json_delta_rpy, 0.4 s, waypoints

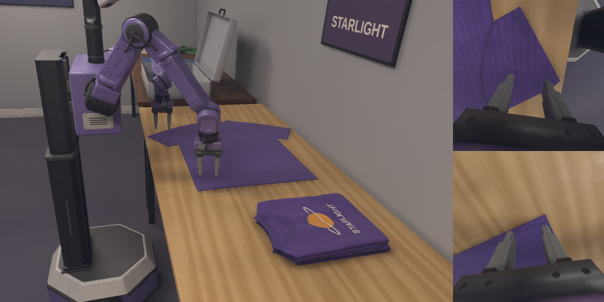R 413 -420 884, 4 1 -100, -96 28 -4, 46. L 316 97 861, 0 0 -100, -98 19 0, 50. Base. Camera 117 -1516 1494, 28 86 -42, 96 -28 6

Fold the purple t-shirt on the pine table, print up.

{"right": {"position": {"x": -5.1, "y": 24.7, "z": -33.8}, "rotation": {"roll": -0.6, "pitch": 2.3, "yaw": 16.1}}, "left": {"position": {"x": -20.1, "y": 2.2, "z": -9.9}, "rotation": {"roll": 0.0, "pitch": 0.0, "yaw": 10.5}}, "base": {"forward": -0.1, "left": 0.0, "turn_left": 0.0}}
